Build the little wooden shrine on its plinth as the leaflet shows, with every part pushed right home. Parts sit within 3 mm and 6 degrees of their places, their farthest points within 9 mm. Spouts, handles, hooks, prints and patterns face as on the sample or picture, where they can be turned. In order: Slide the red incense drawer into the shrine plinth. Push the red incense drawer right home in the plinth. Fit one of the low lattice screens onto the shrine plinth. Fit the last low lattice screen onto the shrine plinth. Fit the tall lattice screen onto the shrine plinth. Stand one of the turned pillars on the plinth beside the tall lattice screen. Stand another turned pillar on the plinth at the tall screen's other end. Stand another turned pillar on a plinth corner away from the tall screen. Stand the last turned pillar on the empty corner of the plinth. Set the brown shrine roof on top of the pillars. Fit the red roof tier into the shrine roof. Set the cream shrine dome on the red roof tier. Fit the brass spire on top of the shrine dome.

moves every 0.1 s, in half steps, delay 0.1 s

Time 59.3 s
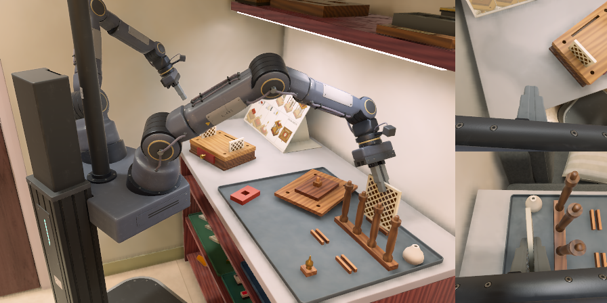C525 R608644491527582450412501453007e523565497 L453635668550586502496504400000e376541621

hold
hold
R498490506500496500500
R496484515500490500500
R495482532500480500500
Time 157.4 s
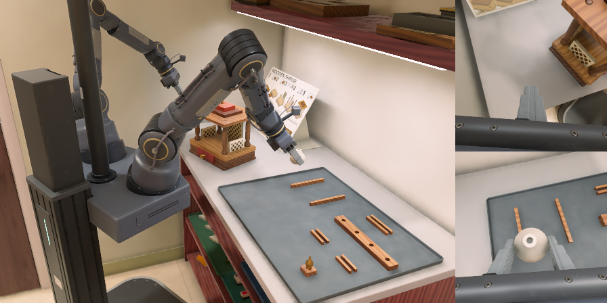C525 R555647551558580516526500403049e505549485 L453635668550586502496504400000e376541621

R429456579500466500500e486486514
R429456579500466500500e488490511
R429456576502468501500e492490514
R430456575502470501500e498492516
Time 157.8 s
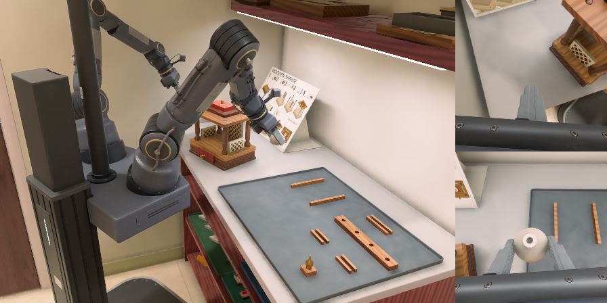C525 R540638568553580530550499414049e501545488 L453635668550586502496504400000e376541621

R430454575500470500500e505498519
R430454575500472500500e511504524
R430456575501474498500e518506529
R429454576503476500500e523510539
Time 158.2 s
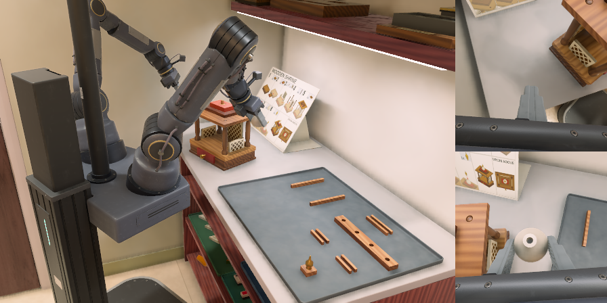C525 R525628585545580541568499427049e502544492 L453635668550586502496504400000e376541621

R430456575502478501500
R429456576500480500500
R432460576501482498500
R433464574503486500500
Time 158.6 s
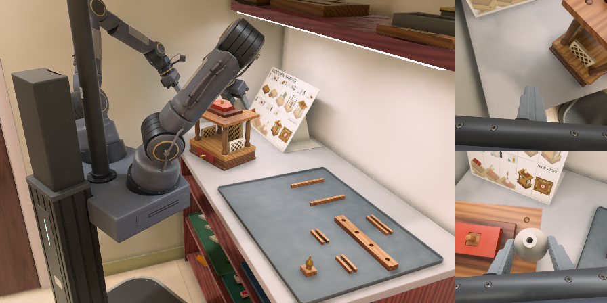C525 R509618602537579548580500439049e506546502 L453635668550586502496504400000e377541621

R438472568503490500500
R453488552500492500500e511518563
R466500539e510518552
R480512522503498500500e505514535
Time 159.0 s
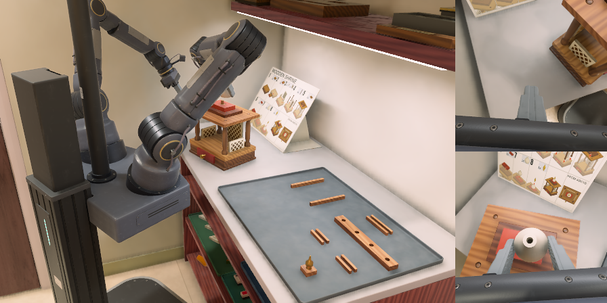C525 R496613617533579551584500446049e509549517 L453635668550586502496504400000e376541621

R488516508
R496510502
R498504499
hold
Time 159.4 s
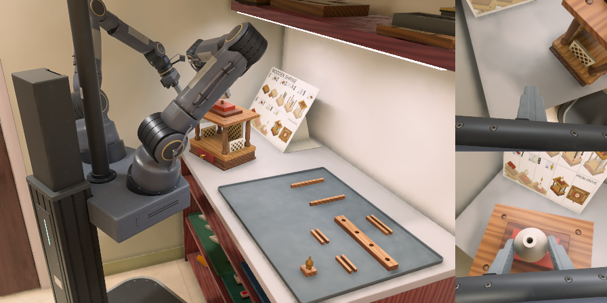C525 R494616620533579553585500447049e510551522 L453635668550586502496504400000e376541621

hold
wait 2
R501498496
hold
R501500496
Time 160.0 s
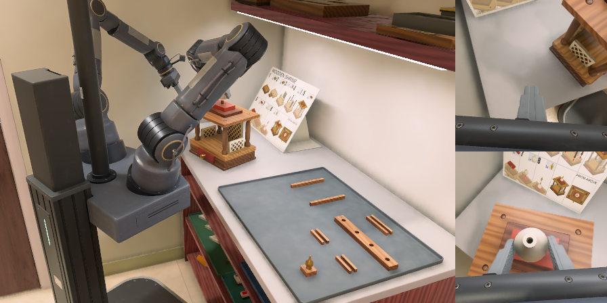C525 R494616620533579553585500447049e510551522 L453635668550586502496504400000e376541621

hold
R500498497
hold
R498500499
R500506500
R501510498
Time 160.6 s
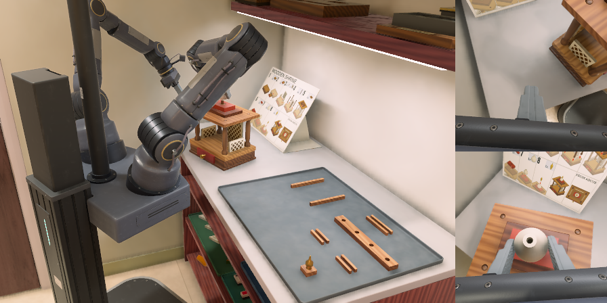C525 R494616620533579553585500447049e510551522 L453635668550586502496504400000e376541621

R500512497
R500512497
R498514499
R500518497497500500500
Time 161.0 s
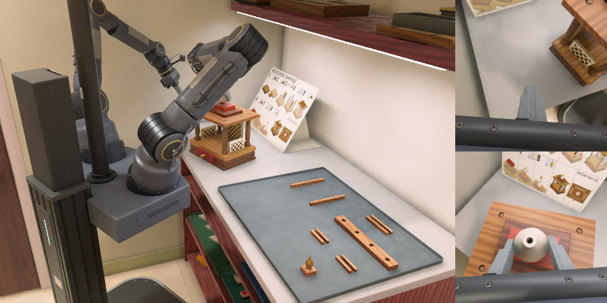C525 R494619620532579553585500447049e510552523 L453635668550586502496504400000e376541621

R500520497
R502520497
R502520497
R502522497
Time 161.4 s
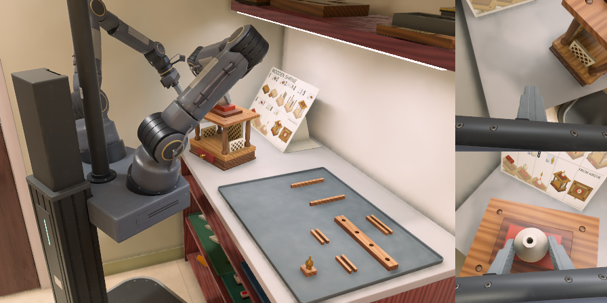C525 R494622620532579552585500447049e511552524 L453635668550586502496504400000e376541621

hold
hold
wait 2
R501512496
R500502497499500502515
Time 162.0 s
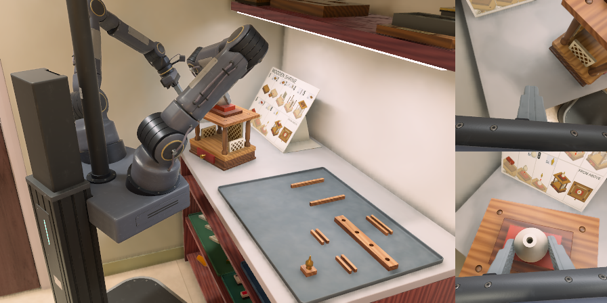C525 R494622620533578553585500447049e511552524 L452635668550586502496504400000e377541622

R500500497
R500498497
hold
hold
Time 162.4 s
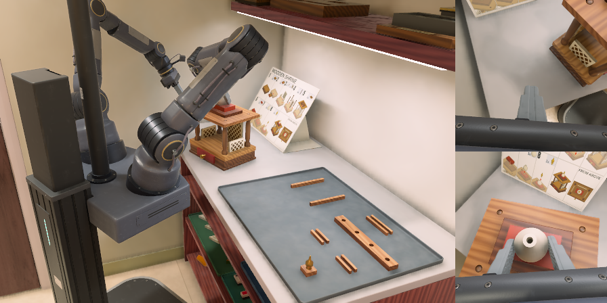C525 R494622620533579553585500447049e511552524 L453635668550586502496504400000e376541621

hold
R500496497
R500484497
R500470497
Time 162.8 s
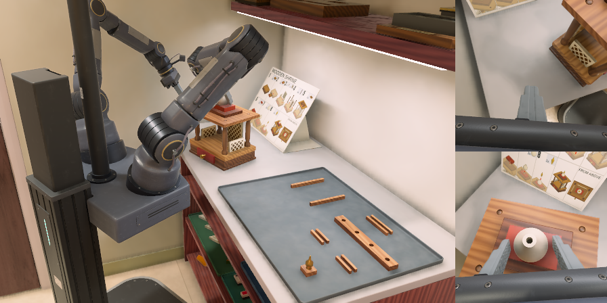C525 R494621620532579552585500447064e511552524 L453635668550586502496504400000e376541621

R499462494500502500500
R499458489500506500500
R500462474501514498500
R502470456501522498476e482478475
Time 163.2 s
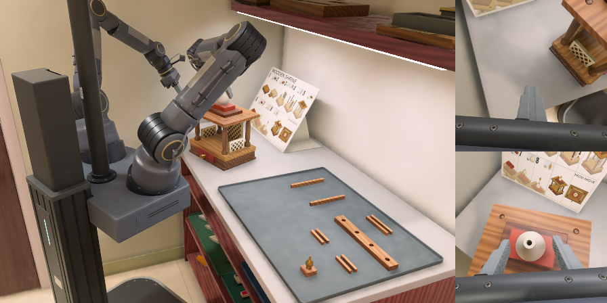C525 R494614619533579552584500446064e509549521 L453635668550586502496504400000e376541621

R504476437501530498500e477474464
R507480424500534500500
R509482412500538500500
R509484405500540500500
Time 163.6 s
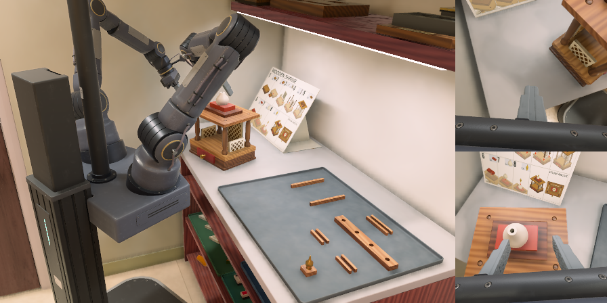C525 R495609607544578544571500430064e503543513 L453635668550586502496504400000e376541621

R513488400500538500500
R517490398500534500500
R521492394500532500500
R521496387498530499500
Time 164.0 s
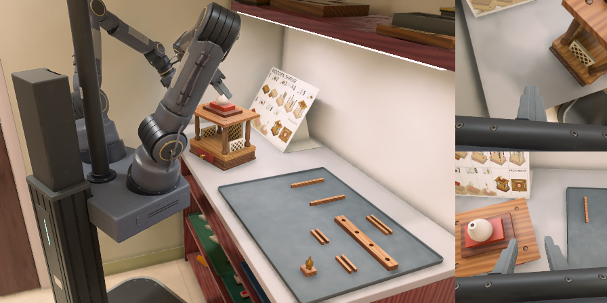C525 R498606586555578531549501413040e489536497 L453635668550586502496504400000e376541622

R525498382497526500500e331480411
R528498384499522502500e335500422
R531500387500518503500
R533504388499516502500
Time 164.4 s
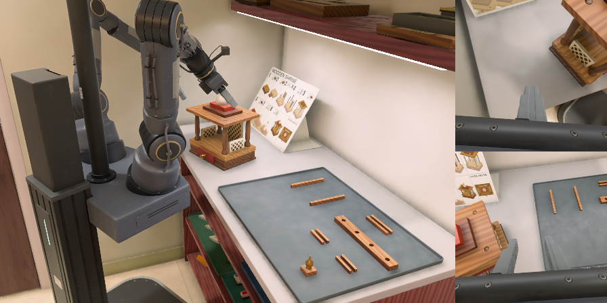C525 R504606562559578519531500405040e456532478 L452635668550586502496504400000e377541622

R533508391499512502500
R534510389499510502500
R536512391499508502500
R539516393499508502500
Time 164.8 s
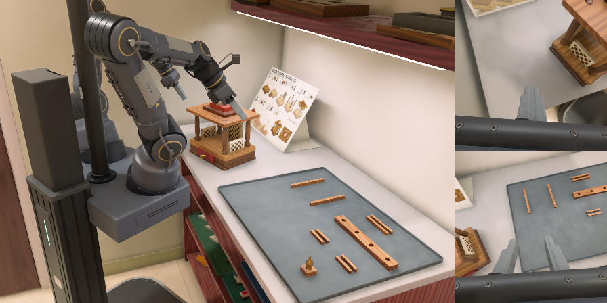C525 R511608538560579513521500402040e435539467 L453635668550586502496504400000e377541622

R541520394
R544522394497504500500
R544524397498502503500
R545526395498502503500
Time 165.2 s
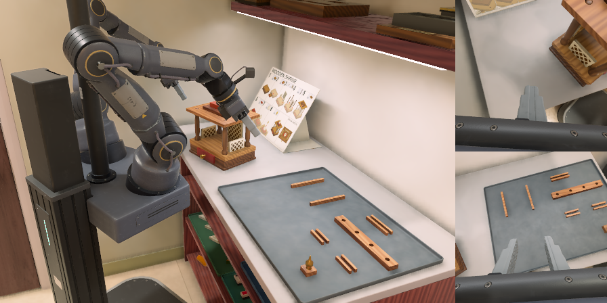C525 R520612515559580511518501402040e426546461 L453635668550586502496504400000e377541622

R545530395
R547532397496502502500
R546534401496502505500
R546536401
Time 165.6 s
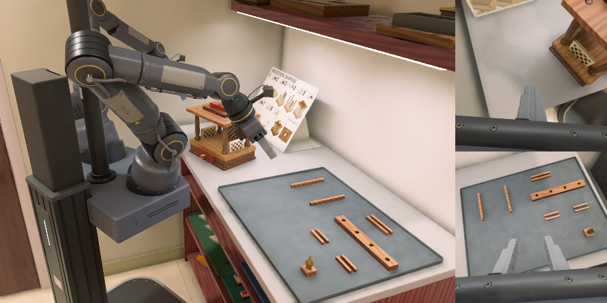C525 R530618494557581511517501402040e428547458 L453635668550586502496504400000e377541622

R546540401496502502500
R546544401496504505500
R545548405496504505500
R541550413495506503500
